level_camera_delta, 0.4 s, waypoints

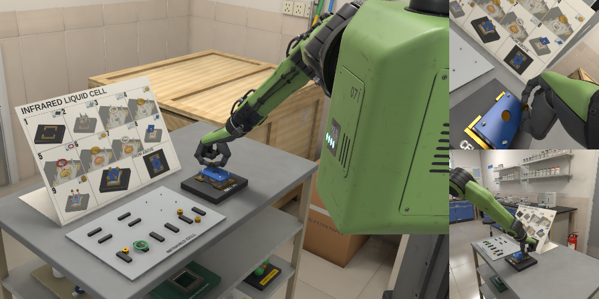R 5 612 1183, 0 100 0, -89 0 46, 1, tips 13 35 107, 23 57 108, 7 44 75, -10 40 66. Base. Camera 658, 3 42 91, 100 -7 0

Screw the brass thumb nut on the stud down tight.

R500501500500500500499t508505497i496496497m500500500r500500500 B500500500
